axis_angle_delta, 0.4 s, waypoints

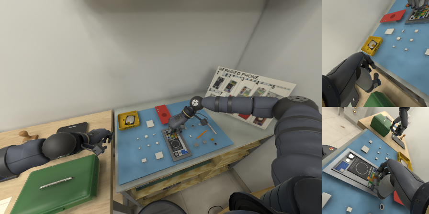R 452 -184 918, -4 3 -100, -4 100 3, 0, tips 18 35 106, 19 56 108, 7 44 67, -10 41 59, -22 40 53. L 440 168 969, 0 0 -100, -90 43 0, 6, tips 18 -32 106, 18 -61 108, 7 -43 74, -10 -40 66, -21 -39 59. Base. Camera 131 -20 1458, 71 -18 -68, -24 -97 0

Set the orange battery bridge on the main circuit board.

right position: 0.1 -0.1 -1.2; thumb: 0.1 0.4 -0.2; index: 0.1 -0.3 -0.2; middle: 0.0 0.0 0.0; ring: 0.0 -0.1 0.1; little: 0.0 0.0 0.1
left position: 0.0 0.0 0.0; gripper: 0.6; thumb: 0.0 0.0 0.0; index: 0.0 0.0 0.0; middle: 0.0 0.0 0.0; ring: 0.0 0.0 0.0; little: 0.0 0.0 0.0
base: 0.0 0.0 0.0
